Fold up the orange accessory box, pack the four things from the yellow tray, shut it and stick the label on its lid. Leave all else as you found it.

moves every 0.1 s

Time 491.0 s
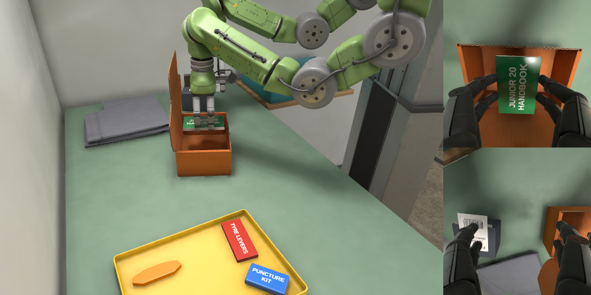C533 R498598507500600501507501400126t518426646i518574647m482574646r482426647e572558506 L491608452500600500506500400067t519542646i518459647m482459647r482542646e558567420

hold
hold
L501500499
hold
hold
hold
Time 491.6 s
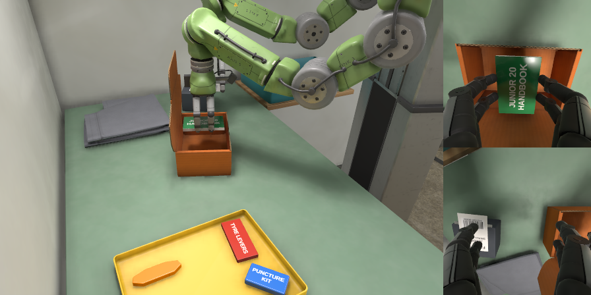C533 R498598507500600501507501400126t518426646i518574647m482574646r482426647e572558506 L491608452500600500506500400067t519542646i518459647m482459647r482542646e558567420

L500516499500501500500
L499532499500502500500
L499539498
L499535499
L500530499
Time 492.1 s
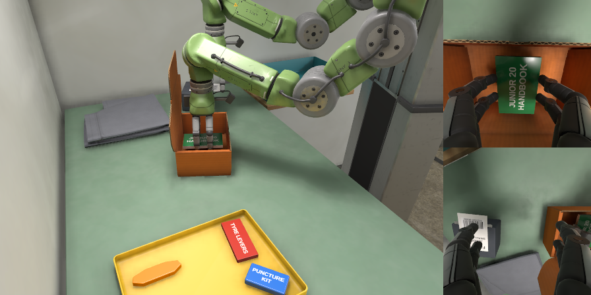C533 R498598507500600501507501400126t518426646i518574647m482574646r482426647e572558506 L490622452501600500504500400067t519542646i518459647m482459647r482542646e559572419

L501525500
L501520500
L502515499t500493500i501511499m501511499r501489499
L502507499t500498500i500504500m500504500r500496500
Lt500501500i500499500m500499500r500501500
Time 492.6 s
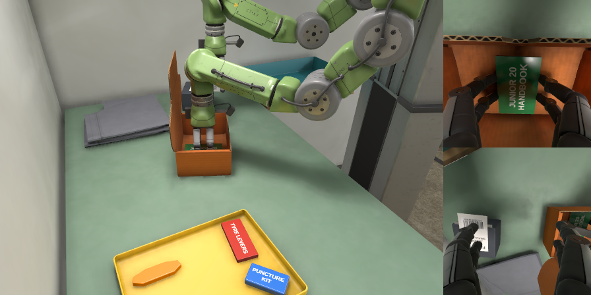C533 R498598507500600501507501400126t518426646i518574647m482574646r482426647e572558506 L491631452500600500504500400068t519543647i518459647m482459647r482543647e560574419

L501501499t500501500m500498500r500501500
Lt500501500i500498500m500498500r500501500
Lt500502500i500497500m500497500r500502500
Lt500505500i500493500m500493500r500506500
Li500492500m500493500r500507500
Li500492500m500493500r500507500
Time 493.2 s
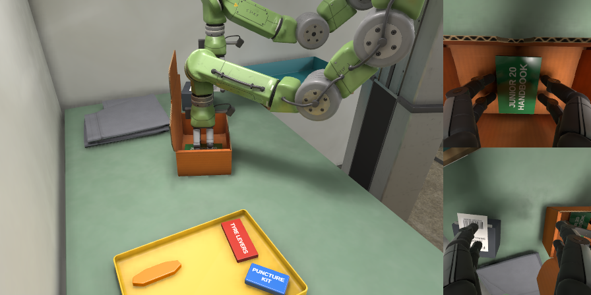C533 R498598507500600501507501400126t518426646i518574647m482574646r482426647e572558506 L491631452500600500505500400079t519548647i518453647m482453647r482547646e560574419

Li500494500m500495500r500505500
Lm500496500
hold
Li500499500
Lm500499500r500501500
Li500501500m500501500
R501498499500499500500t500503500i500497500m500496500r500503500 L501498500
R499493497500492500500t500509500i500491500m500491500r500508500e498491500 L501489500r500500501e498500501
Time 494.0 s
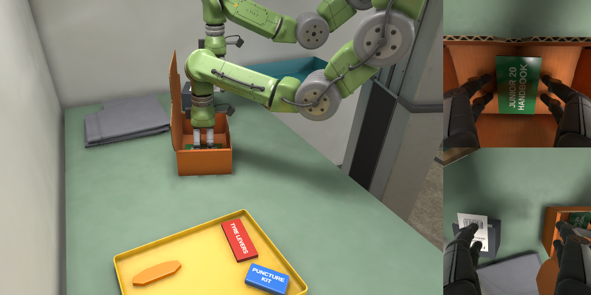C533 R498598507500600500508501400126t518427647i518573647m482573646r482427647e572558506 L491631452500600500505500400084t519549647i518449646m482449647r482551646e560574419

R497488495500485500500t500512500i500488500m500488500r500512500 L501477500i500502500m500502500r500498500e498496501
R496485494500482500500t500510500i500489500m500488500r500511500 L501466500
R495484494500481500500t500507500i500489500m500488500r500511500 L502460499t500499500i500503500m500503500
R495485494500480500500t500505500i500489500m500488500r500511500 L503454494500501500500t500493500i500508500m500508500r500494500
R495484494500481500500t500505500i500489500m500488500r500511500 L503452486500502500500t500489500i500512500m500512500r500489500
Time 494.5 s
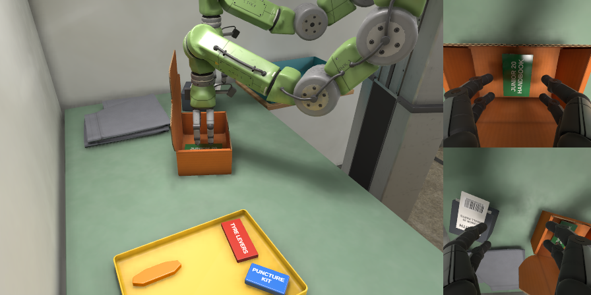C533 R496592504500600500535500406099t518441647i518557647m482556647r482443647e569551506 L491617452500600500504500400081t519548647i518451646m482451646r482549647e559571419

R496485494500481500500t500506500i500489500m500488500r500511500 L505464470500505499500i500512500m500512500r500488500
R495485493500481501500t500507500i500489500m500488500r500511500 L507481454499509499500t500494500i500505500m500505500r500495500
R494486493500481501500t500508500i500489500m500488500r500511500 L508493445499511499500t500496500i500504500m500504500r500495500
R493487492500481500500t500509500i500488500m500488500r500512500e487501499 L508497442499511500500i500505500m500505500r500495500
R493489493500481500500t500509500i500488500m500488500r500512500 L508499441499511500500t500494499i500511499m500511499r500489499
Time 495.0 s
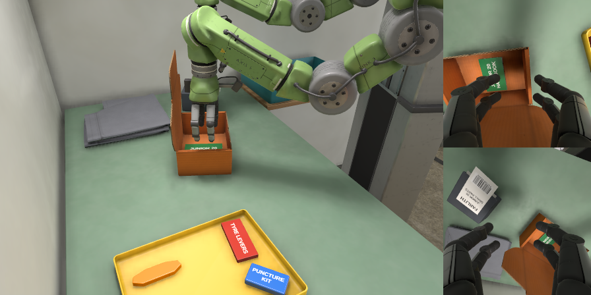C533 R493584501500600500567500426068t518454647i518538647m482536647r482462647e565546505 L494603429499600500489500401056t519536647i518464646m482464647r482537647e565567412

R491490493500481500500t500509500i500488500m500488500r500512500 L508500442499511499500t500499500i500501500m500501500r500498500
R489490492500481500500t500510500i500493500m500495500r500511500e487493498 L509500443499511499500m500497500r500502500
R488490491500481500500t500512500i500494500m500495500r500506500 L511501443499511500500
R486491490500480501500t500512500i500496500r500504500e483496497 L512503446499512500500t500501500
R485493489500481501500t500503499i500494499m500494499r500506499 L513505451499514500500
